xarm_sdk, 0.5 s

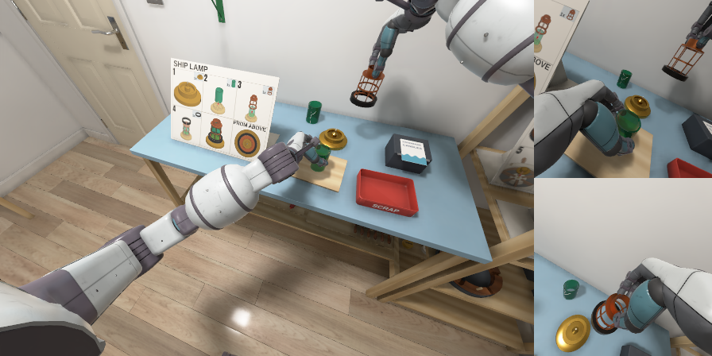R 957 -122 289, 0 5 -100, 100 -4 0, 38, tips 21 27 153, 34 84 155, 9 86 155. L 748 -10 70, 39 -67 -63, -86 -50 1, 53, tips 22 -20 154, 30 -94 155, 6 -93 155. Base. Camera 214 21 569, 60 18 -78, 28 -96 0
right.set_servo_cartesian([956.5, -122.3, 288.9, -179.7, -3.0, 87.8])
right.set_gripper_position(268)
right.move_thumb(21.3, 27.0, 153.1)
right.move_index(33.6, 84.5, 154.7)
right.move_middle(9.2, 85.5, 154.7)
left.set_servo_cartesian([747.6, -10.1, 69.7, 179.5, -50.9, -59.3])
left.set_gripper_position(378)
left.move_thumb(21.7, -20.4, 153.6)
left.move_index(30.3, -94.5, 154.9)
left.move_middle(5.9, -93.0, 155.0)
base.move(0.0, 0.0, 0.0)

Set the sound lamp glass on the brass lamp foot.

right.set_servo_cartesian([956.6, -122.1, 289.0, -179.7, -3.0, 87.8])
right.set_gripper_position(162)
right.move_thumb(23.5, 52.2, 146.9)
right.move_index(31.7, 71.9, 151.5)
right.move_middle(9.0, 74.3, 151.3)
left.set_servo_cartesian([748.3, -10.0, 67.7, 179.5, -50.8, -58.8])
left.set_gripper_position(253)
left.move_thumb(21.8, -36.4, 151.2)
left.move_index(29.8, -81.2, 152.6)
left.move_middle(5.9, -85.7, 153.3)
base.move(0.2, 0.0, 0.0)
